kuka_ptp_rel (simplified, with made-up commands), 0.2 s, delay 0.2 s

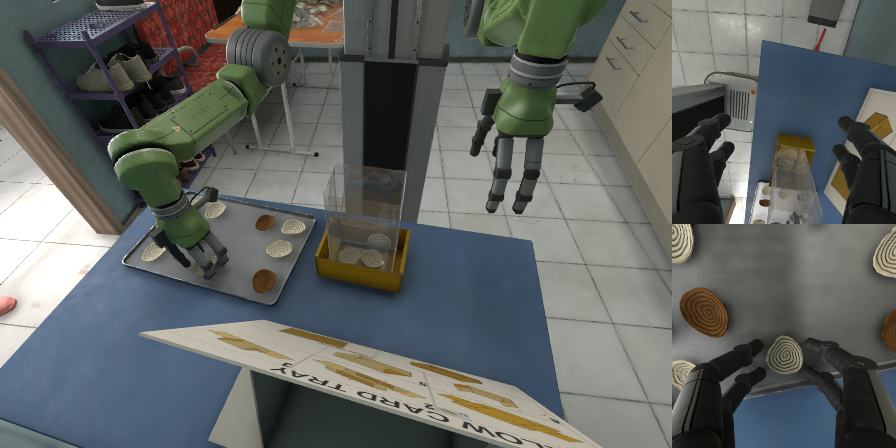R joints 12 5 20 64 145 109 59, 498 -286 22, 0 0 -100, 28 96 0, 44, tips 19 -30 147, 18 30 147, -18 30 147, -18 -30 147. L joints 6 -48 74 89 114 155 -63, 356 226 217, 0 0 -100, 99 15 0, 120, tips 19 68 146, 18 -68 147, -18 -68 147, -18 68 146. Torso joints 809. Base. Camera 814 107 555, -65 -21 -73, -26 97 -5

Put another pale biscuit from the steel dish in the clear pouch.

R: PTP_REL {A1 0.01, A2 0.06, A3 -0.02, A4 -0.08, A5 0.02, A6 -0.03, A7 0.00}
R: GRIP(28.7)
R: SET_thumb({thumb_x 0.0, thumb_y 3.1, thumb_z 0.0})
R: SET_index({index_x 0.0, index_y -1.9, index_z 0.0})
R: SET_middle({middle_x 0.0, middle_y -2.8, middle_z -0.1})
R: SET_ring({ring_x 0.0, ring_y 1.9, ring_z -0.2})
L: PTP_REL {A1 -0.04, A2 0.04, A3 0.03, A4 -0.08, A5 -0.03, A6 0.03, A7 0.02}
L: GRIP(120.2)
